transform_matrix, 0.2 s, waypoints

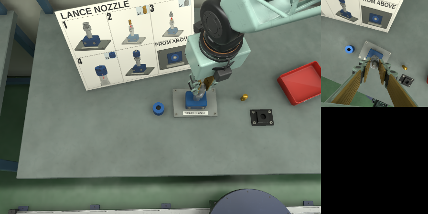R 564 338 172, 0 0 -100, 30 -96 0, 28. Camera 276 473 894, 30 -1 -96, -3 -100 0
matrix: 0.955 0.295 -0.002 0.564 0.295 -0.955 0.003 0.338 -0.001 -0.004 -1.000 0.172; gripper: 0.028

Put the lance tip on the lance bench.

matrix: 0.955 0.295 -0.001 0.547 0.295 -0.955 0.004 0.331 0.000 -0.004 -1.000 0.196; gripper: 0.022
